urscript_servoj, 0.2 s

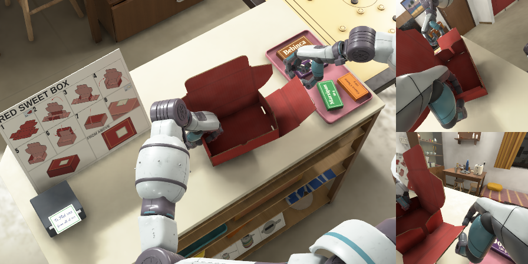R joints 74 63 -63 111 69 -45 43, 689 -207 121, -9 43 -90, 98 19 -1, 8, tips 24 39 131, 26 78 133, 9 55 80. L joints 70 40 -51 91 86 -77 -55, 702 144 44, 1 5 -100, 2 100 5, 0, tips 23 -45 132, 29 -73 134, 9 -57 77. Torso joints 485. Base. Camera -32 662 1627, 42 -29 -86, -55 -84 1
servoj([1.2915, 1.1042, -1.0973, 1.9436, 1.2030, -0.7871, 0.7588]) # right
rq_move(238) # right
set_thumb([0.024, 0.039, 0.131]) # right
set_index([0.026, 0.078, 0.133]) # right
set_middle([0.009, 0.055, 0.080]) # right
servoj([1.2216, 0.6899, -0.8915, 1.5840, 1.4953, -1.3479, -0.9530]) # left
rq_move(255) # left
set_thumb([0.023, -0.045, 0.132]) # left
set_index([0.029, -0.073, 0.134]) # left
set_middle([0.009, -0.057, 0.077]) # left
set_torso([0.485])
set_base([0.000, 0.000, 0.0000])

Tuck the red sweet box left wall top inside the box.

servoj([1.3533, 1.0569, -1.0995, 2.0056, 1.0853, -0.9239, 0.8957]) # right
rq_move(228) # right
set_thumb([0.025, 0.036, 0.132]) # right
set_index([0.025, 0.081, 0.134]) # right
set_middle([0.009, 0.055, 0.082]) # right
servoj([1.2214, 0.6895, -0.8927, 1.5798, 1.4926, -1.3482, -0.9489]) # left
set_thumb([0.026, -0.059, 0.125]) # left
set_index([0.029, -0.059, 0.127]) # left
set_middle([0.009, -0.056, 0.079]) # left
set_base([0.000, 0.000, 0.0005])
